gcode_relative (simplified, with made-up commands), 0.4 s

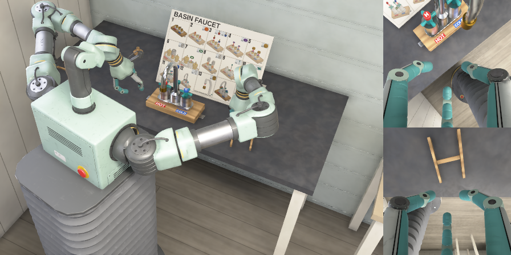R 540 -260 979, 0 0 -100, -33 -95 0, 50, tips 0 -32 146, 29 17 146, -29 17 146. L 403 159 1043, 36 -19 -92, -1 -98 20, 59, tips 0 38 147, 32 -19 147, -33 -19 147. Base. Camera -598 -828 2205, 58 40 -71, 60 -80 3

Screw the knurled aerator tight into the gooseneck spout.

M2
